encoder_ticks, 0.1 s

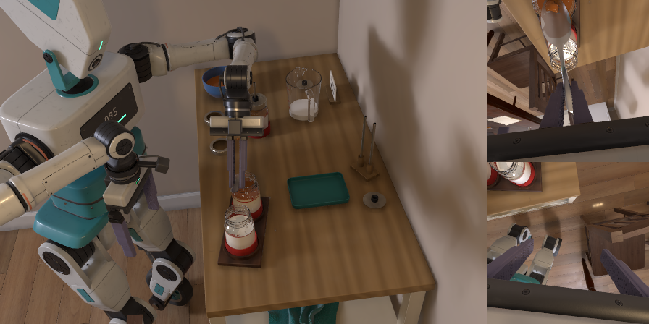R joints 130 49 -105 122 -60 90 -122, 340 -189 262, 0 0 -100, 21 -98 0, 128. L joints 85 46 -71 114 -86 68 -2, 458 44 230, 20 -57 -80, 94 34 0, 13. Torso joints 349. Base. Camera 958 -762 1163, -37 64 -67, 89 44 -8
3529,2610,850,3440,1365,3076,656,128,3011,2573,1236,3349,1071,2821,2023,13,349,0,0,2048

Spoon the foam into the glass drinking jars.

3529,2611,850,3441,1365,3075,656,128,3087,2451,1174,3263,1067,2942,2075,0,349,0,0,2048
